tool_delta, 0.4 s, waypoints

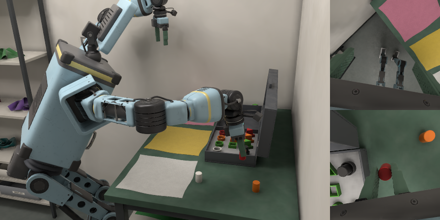R 257 621 1101, 25 97 -4, -19 1 -98, 23. L -33 325 1763, 0 100 0, 34 0 -94, 110. Base. Camera 718, -2 37 93, 100 5 0

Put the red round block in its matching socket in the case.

R448351462500500499495 L500500500500500500500
